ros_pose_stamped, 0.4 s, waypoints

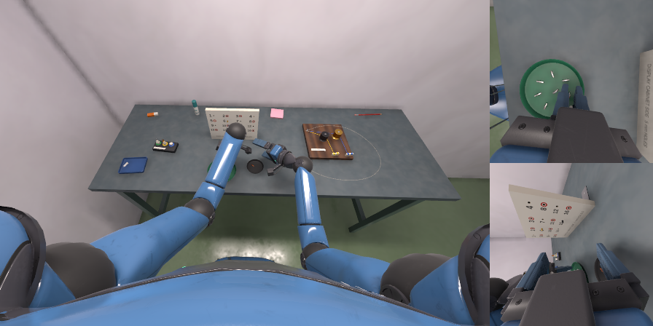R 623 -57 99, 65 68 -36, 0 -47 -88, 94. L 589 127 48, 8 35 -93, 98 -22 0, 13. Camera 101 2 759, 55 2 -83, 3 -100 0
right_pose: {position: {x: 0.6231, y: -0.0573, z: 0.0995}, orientation: {x: -0.804, y: 0.178, z: -0.294, w: 0.485}}
right_gripper: {position: 0.0940}
left_pose: {position: {x: 0.5894, y: 0.1270, z: 0.0476}, orientation: {x: -0.768, y: -0.613, z: -0.142, w: 0.115}}
left_gripper: {position: 0.0135}

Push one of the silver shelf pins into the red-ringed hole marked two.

right_pose: {position: {x: 0.6222, y: -0.0577, z: 0.0997}, orientation: {x: -0.806, y: 0.178, z: -0.295, w: 0.481}}
left_pose: {position: {x: 0.5896, y: 0.1274, z: 0.0277}, orientation: {x: -0.772, y: -0.608, z: -0.143, w: 0.115}}
